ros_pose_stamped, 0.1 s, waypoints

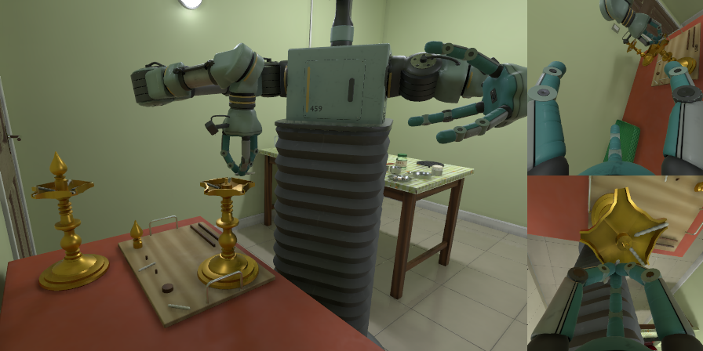R 346 -158 286, -9 -8 -99, -73 -67 12, 1, tips 0 -8 145, 6 5 145, -8 6 145. L 411 225 452, 25 -96 -10, -88 -18 -43, 142, tips 0 82 147, 71 -41 147, -71 -41 147. Base. Camera 974 185 459, -88 -40 -25, -41 91 1
right_pose: {position: {x: 0.3456, y: -0.1583, z: 0.2862}, orientation: {x: 0.913, y: -0.403, z: -0.024, w: 0.055}}
right_gripper: {position: 0.0013}
right_thumb: {thumb_x: 0.0000, thumb_y: -0.0079, thumb_z: 0.1454}
right_index: {index_x: 0.0059, index_y: 0.0053, index_z: 0.1452}
right_middle: {middle_x: -0.0080, middle_y: 0.0062, middle_z: 0.1450}
left_pose: {position: {x: 0.4107, y: 0.2248, z: 0.4524}, orientation: {x: 0.471, y: -0.574, z: 0.607, w: 0.281}}
left_gripper: {position: 0.1421}
left_thumb: {thumb_x: 0.0000, thumb_y: 0.0820, thumb_z: 0.1466}
left_index: {index_x: 0.0711, index_y: -0.0410, index_z: 0.1465}
left_middle: {middle_x: -0.0711, middle_y: -0.0410, middle_z: 0.1465}
base: {forward: 0.0000, left: 0.0000, turn_left: 0.000}

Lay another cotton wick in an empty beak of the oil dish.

right_pose: {position: {x: 0.3433, y: -0.1589, z: 0.2653}, orientation: {x: 0.913, y: -0.403, z: -0.024, w: 0.055}}
right_gripper: {position: 0.0000}
right_thumb: {thumb_x: 0.0000, thumb_y: -0.0034, thumb_z: 0.1436}
right_index: {index_x: 0.0012, index_y: 0.0007, index_z: 0.1426}
right_middle: {middle_x: -0.0042, middle_y: 0.0023, middle_z: 0.1424}
left_pose: {position: {x: 0.4110, y: 0.2247, z: 0.4523}, orientation: {x: 0.471, y: -0.575, z: 0.607, w: 0.281}}
base: {forward: -0.0003, left: -0.0002, turn_left: 0.000}
